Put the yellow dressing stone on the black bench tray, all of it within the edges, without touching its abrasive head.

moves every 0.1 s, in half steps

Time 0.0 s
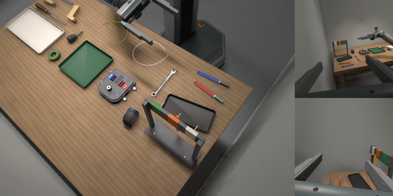C564 R499648382573507432432515428128e437693495 L643636450426512434433497574128e672693544

R499498502500500500490 L499498502
R502492492500504500500
R505484478501508503485
R512472454502516505500
R516462429504524509491
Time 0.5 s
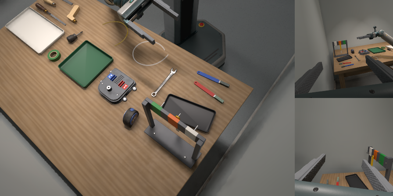C564 R500646377569509428428514432099e436692491 L643636450426512434433497574128e673693544

R520454406508532511500
R519448390509538512490
R517448382509544512500
R513454381509548512491
R509464388512548511500 L500498504
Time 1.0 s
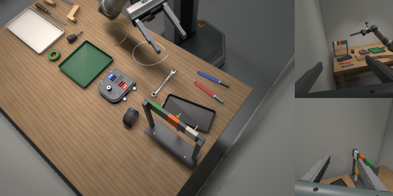C564 R504637353545520413411511456080e434686458 L643636449426512434433497574128e673693544

R506472398513548509491
R505484407513548509500
R505494416513548509490
R503508424516548509500
R504518431517548507492
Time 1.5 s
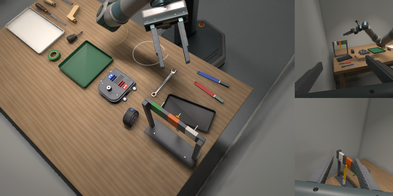C564 R505635333512531406401508490053e440672427 L643636449426512434433497574128e673693544

R506526444517544507500e515392399
R508530456515540506500e496362411
R505534466513536505500e493358425
R503538474512534502500e511388435 L500498504
R505544478512532500500e533422440
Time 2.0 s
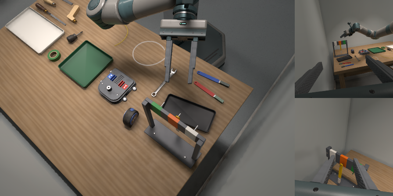C564 R507643323484541410402504520053e441647408 L643636450426512434433497574128e672693544

R508548482512530500500e546450445
R513556484514530499500e558472448
R518566487514532499500e572490448
R525578491515536497500e585508449 L500498504
R532592495515540497500e599518449
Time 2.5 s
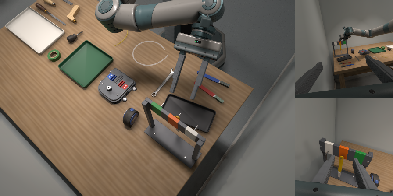C564 R510657319463549421410503544053e453641397 L643636449426512434433497574128e673693544

R538598498515538497500e598518454
R538594502514534496500e590512460
R532578504511528497500e572502469
R524560506506522497500e556496476
R515540506504514497500e539492483
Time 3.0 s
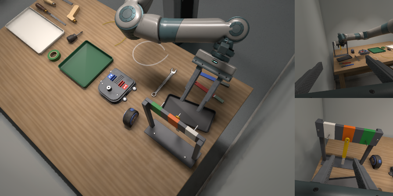C564 R517675319448556436423500563053e470643389 L643636449426512434433497574128e673693544

R509522505504508497500e524496490
Re512496495
hold
hold
hold
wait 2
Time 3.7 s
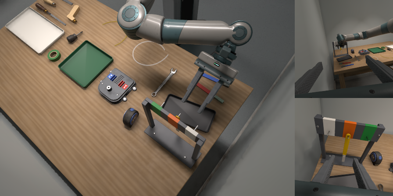C564 R518677319447558438424500565053e473642388 L643636450426512434433497574128e672693544

R500496504
R500494504
hold
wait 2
R493502496e496490498
R485506490e492484498
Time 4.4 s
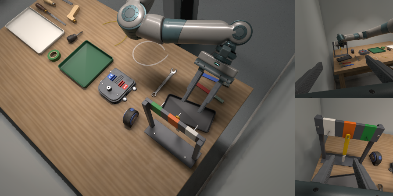C564 R518676319447558438424500565053e472641388 L643636450426512434433497574128e672693544

R472512476e485476499
R464516466498498499500e482472499
R459518462e482470499
R461516463498498499492e484474500
R467514468e488482500
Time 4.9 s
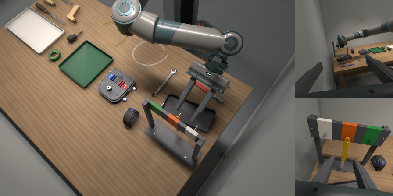C564 R511680312447557437424500565052e468635388 L643636450426512434433497574128e673693544

R475510475500500500486
R481504480
R487502486
hold
hold
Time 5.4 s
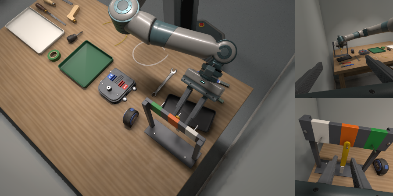C564 R507682308447557438424500565038e467634388 L643636449426512434433497574128e673693544

hold
R501496503500500500462
hold
hold
hold
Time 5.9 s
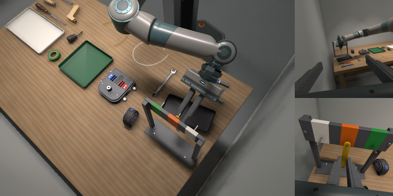C564 R507682307447557438424500565015e467634388 L643636449426512434433497574128e673693544

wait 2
R507494513
R515492522
R526492535e512498495
R535492544498500499500e516488491
R546490557496500495500e519486490
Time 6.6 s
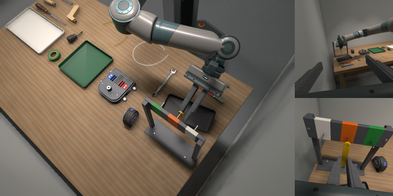C564 R510682312447557437424500564015e468634388 L643636449426512434433497574128e673693544

R552490567494500490500e515492493
R554490568489502478500e505502498
R547494564486504467500e494504503
R539498553482504458500
R531500544483504456500
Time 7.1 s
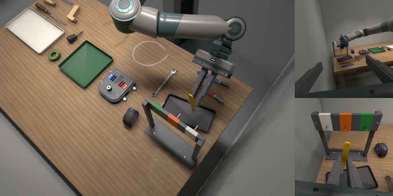C564 R521680325457560433426519564015e467633388 L643636450426512434433497574128e672693544

R525502534484504455500
R520502529487504454500
R517504527489506453500
R513504526491506454500
R510506524494506453500
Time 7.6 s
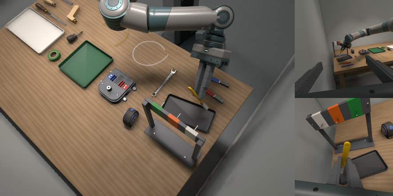C564 R525681330473564428438546564015e458633392 L643636450426512434433497574128e672693544

R509506521495506451500
R506508519499506452500
R502508517501508453500
R499510515504508452500
R498510512505510453500
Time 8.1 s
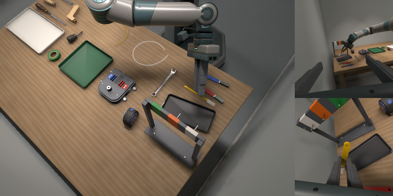C564 R527684334492568427461566565015e447630399 L643636450426512434433497574128e672693544

R496514511510510453500
R494512511511510456500
R495510509510508465500
R494506506507506474500
R498504504505504482500e482502515
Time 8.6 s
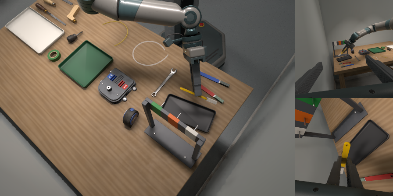C564 R525687336509572431488569571015e438624405 L643636450426512434433497574128e672693544

R498504504506504485500e488516514
R498504504505502487500e487524516
R495504504505504487500e487522516
R494504503506504485500e485526519
R494504503507506483500e485524519
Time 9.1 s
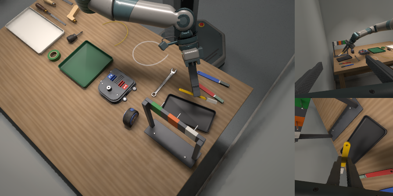C564 R525688336516574434498567574015e434627409 L643636449426512434433497574128e673693544

R494506503508506482500e484526521
R494508503511506481500e484524521
R492510502513508477500e486526522
R490514501518510471500e483532527
R487516499523514467500e482550533
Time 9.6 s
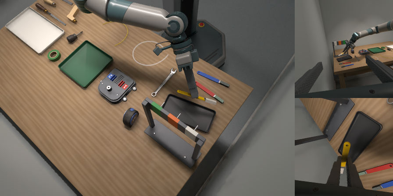C564 R524690336523576439511560579015e430631413 L643636449426512434433497574128e673693544

R482520499525516466500e487582541
R480520498530518466500e498606542
R480522498531518469500e514616537
R483524498532520470500e522598526
R485526499533520473500e521564512
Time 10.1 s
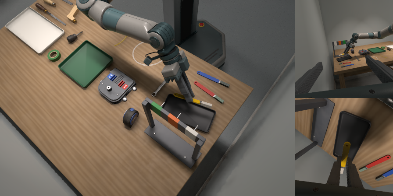C564 R520696335537580453535535587015e430651422 L643636449426512434433497574128e672693544

R486528497536520476500e519536499
R488526498536520481500
R488530498534518484500
R489534499528516486500
R489536499521512491500
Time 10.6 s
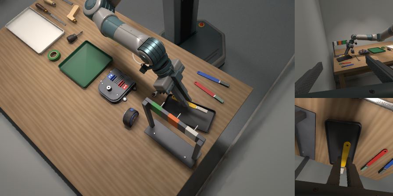C564 R517703334544584468550506586015e434656421 L643636449426512434433497574128e672693544

R493534501512508495500
R495524502
R498514504
R498504504
hold
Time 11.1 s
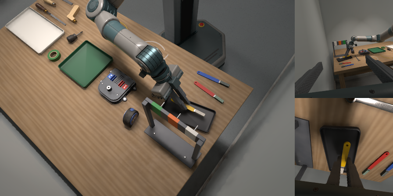C564 R516708334545584471553500585015e435659422 L643636450426512434433497574128e672693544

hold
R503502499
R506508497501498498500
R509516496
R509520496
R505520498
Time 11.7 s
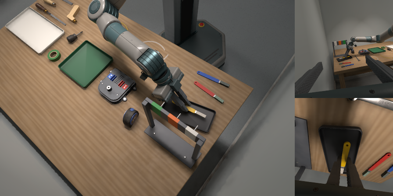C564 R517711333546584472553499585015e436660421 L643636449426512434433497574128e672693544

R503518499
R501514503
R501508503
R501504503
hold
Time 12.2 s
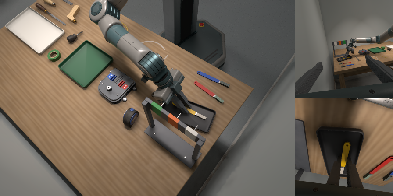C564 R518714332546584472553500585015e437662421 L643636450426512434433497574128e672693544

hold
hold
hold
R499498502502500501521
hold
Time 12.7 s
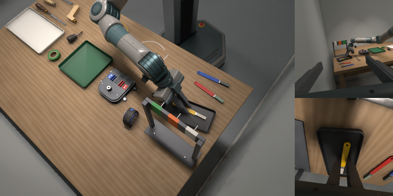C564 R518714332546584472553499585015e437662421 L643636450426512434433497574128e672693544

hold
hold
R500490504
R500480504
R499464506
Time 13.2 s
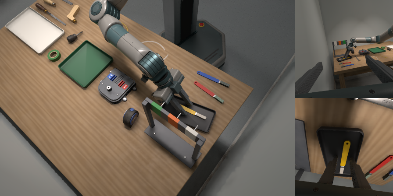C564 R517713332546584472553499585036e437662421 L643636449426512434433497574128e672693544

R498444508
R498424512499500502506
R494406519
R494396528500500500508
R491396534
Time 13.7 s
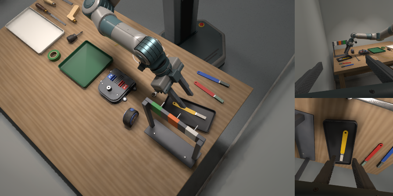C564 R516696336546584472553500585048e433654420 L643636449426512434433497574128e672693544

R491408534500500500506
R493420530
R493438526500500500506
R494454519
R496470516
